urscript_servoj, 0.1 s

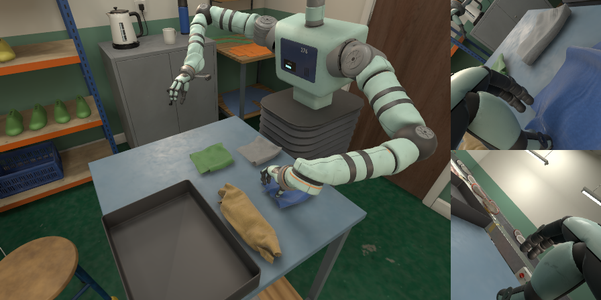R joints 91 83 -102 121 -33 -24 138, 544 -178 142, 47 36 -81, 63 50 59, 50, tips 13 8 105, 18 70 105, 4 71 105. L joints 36 68 -30 89 144 -90 -55, 457 300 26, -1 -17 -99, 7 98 -17, 40, tips 13 -13 105, 18 -65 105, 3 -66 106. Torso joints 202. Base. Camera 854 686 576, -41 -68 -60, -85 52 -1
servoj([1.5815, 1.4554, -1.7858, 2.1042, -0.5789, -0.4241, 2.4074]) # right
rq_move(98) # right
set_thumb([0.013, 0.008, 0.105]) # right
set_index([0.018, 0.070, 0.105]) # right
set_middle([0.004, 0.071, 0.105]) # right
servoj([0.6329, 1.1846, -0.5226, 1.5518, 2.5139, -1.5656, -0.9658]) # left
rq_move(129) # left
set_thumb([0.013, -0.013, 0.105]) # left
set_index([0.018, -0.065, 0.105]) # left
set_middle([0.003, -0.066, 0.106]) # left
set_torso([0.202])
set_base([0.000, 0.000, 0.0000])

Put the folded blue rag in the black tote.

rq_move(99) # right
set_middle([0.004, 0.070, 0.105]) # right
servoj([0.6344, 1.1832, -0.5237, 1.5557, 2.5110, -1.5626, -0.9624]) # left
rq_move(113) # left
set_thumb([0.013, -0.010, 0.105]) # left
set_index([0.018, -0.068, 0.105]) # left
set_middle([0.003, -0.068, 0.106]) # left
